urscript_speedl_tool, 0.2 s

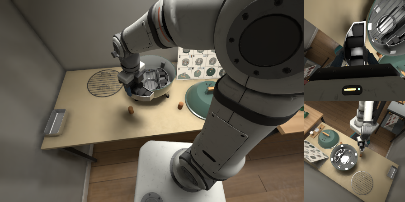R -78 461 370, 0 100 1, 60 -1 80, 65. Camera 1490, 0 84 55, 100 0 0

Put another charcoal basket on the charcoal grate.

speedl(in_tool([0.117, 0.137, -0.026, 0.00, -0.01, 0.74]), a=5)
rq_move(131)
